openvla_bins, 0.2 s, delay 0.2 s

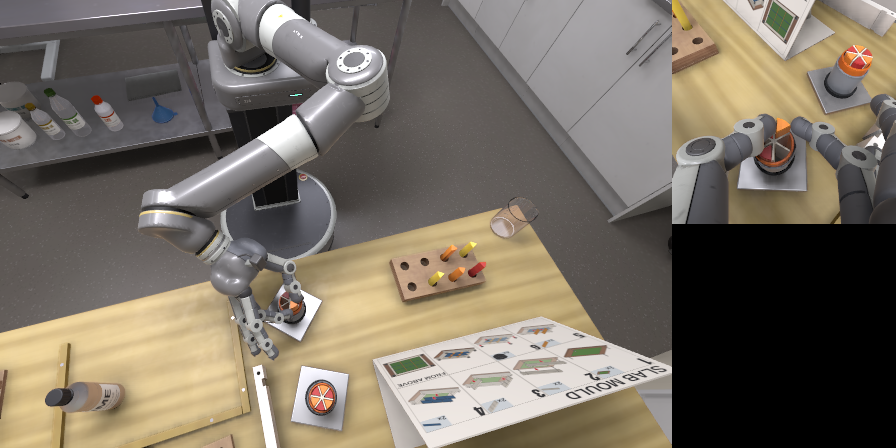R -97 162 648, 65 63 42, -45 77 -46, 14, tips 0 -20 176, 30 95 176, 0 17 178, -30 103 173. Camera 770, 7 -47 -88

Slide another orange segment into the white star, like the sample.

145 121 124 128 125 121 67 128 125 128 128 137 123 128 132 128 128 137 122
